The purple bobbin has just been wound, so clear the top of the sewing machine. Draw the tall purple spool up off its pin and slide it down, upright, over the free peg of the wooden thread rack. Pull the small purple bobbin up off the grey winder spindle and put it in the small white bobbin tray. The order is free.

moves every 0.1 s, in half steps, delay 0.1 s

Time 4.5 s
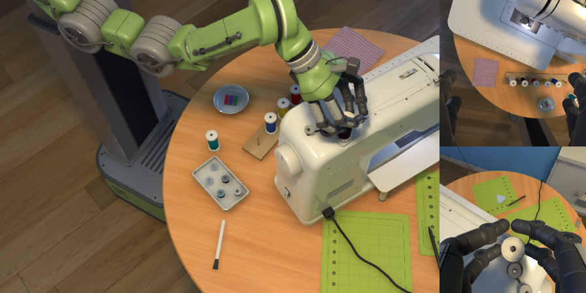C559 R531710385554579471453500412000t518490642i518505641m482521646r482479646e440705433 L560706469501599487438491422126t518574647i518426647m482426647r482574647e496673512

hold
Rm500497501r500503501
R497496501m500496500r500504500
R497484501m500495500r500505500
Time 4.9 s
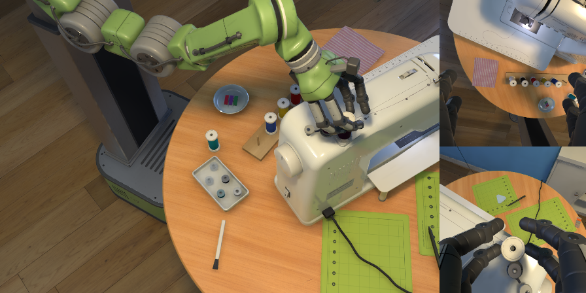C559 R531710385554579471453500412019t518482646i518517646m482522647r482478647e440704433 L560705469501599487438491422126t518574647i518426647m482426647r482574647e496673512

R497468501m500494498r500506499
R497446501
R497432501m500493498r500507498
R497438501m500493498
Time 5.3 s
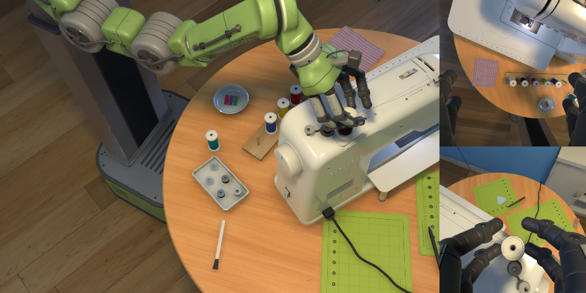C559 R531704385554579471453500412021t518481646i518518646m482521648r482478648e441700432 L560706469501599487438491422126t518574647i518426647m482426647r482574647e496673512

R496454500r500508498
R496476500m500492497r500508497
Rr500509497
R497498501m500491497
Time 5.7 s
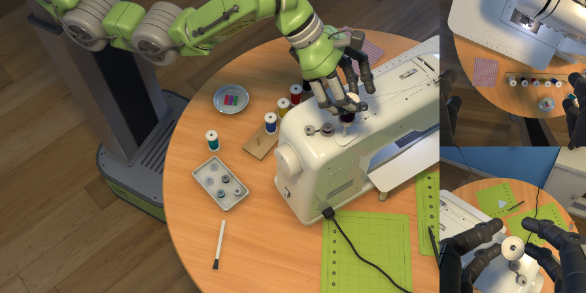C559 R531694385554579471453500412021t518481646i518519646m482521647r482478648e443693431 L560705469501599487438491422126t518574647i518426647m482426647r482574647e496673512

Rr500509497
Rr500510496
Rm500490497
hold
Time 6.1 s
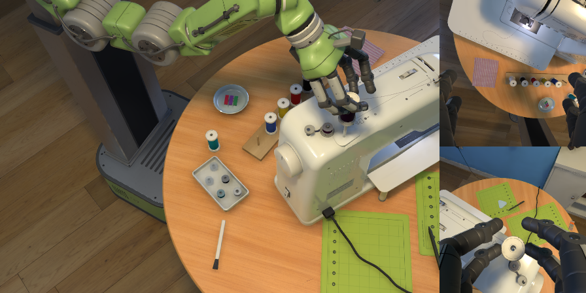C559 R531694385554579471453500412021t518481646i518519646m482521647r482479647e443693431 L560705469501599487438491422126t518574647i518426647m482426647r482574647e496673512

Rm500489497r500511497
R490496509t500497500i500503500m500491497r500508497
R477488519500504500500
R461480536500510500500i500502500
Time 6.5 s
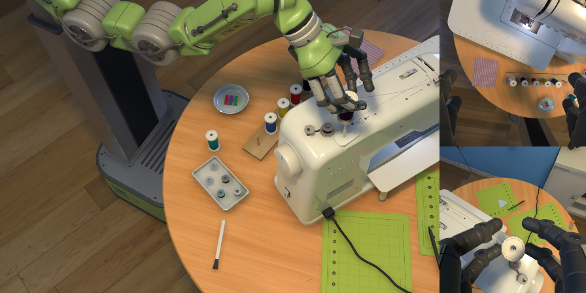C559 R530694386554579471453500412024t518480646i518520646m482521647r482479647e443694431 L560706469501599487438491422126t518574647i518426647m482426647r482574647e496673512

R444478553500516500500
R432482565500520500500 L495498502
R428490570500524500500
R428506570502526501500
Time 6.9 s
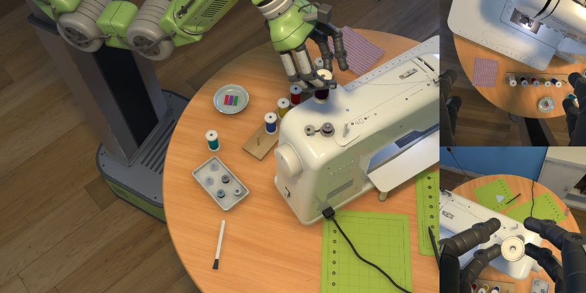C559 R518690397551578464442500418027t518479646i518521646m482521647r482479646e439698438 L560706469501599487438491422126t518574647i518426647m482426647r482574647e496673512

R429524568501526503500
R434542562501526503500m500491496
R440556558501528503500
R447570550501530503500r500509497
